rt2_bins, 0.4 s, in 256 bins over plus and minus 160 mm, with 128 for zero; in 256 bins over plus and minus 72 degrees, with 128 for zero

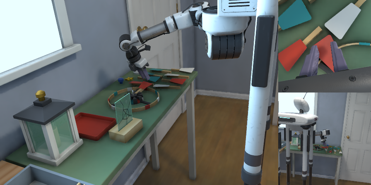R 694 -285 72, -17 -38 -91, -91 41 0, 24. Base. Camera 62 858 565, 47 -79 -40, -88 -47 -11

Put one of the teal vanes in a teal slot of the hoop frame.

0 127 89 129 137 124 101 199 128 128 128
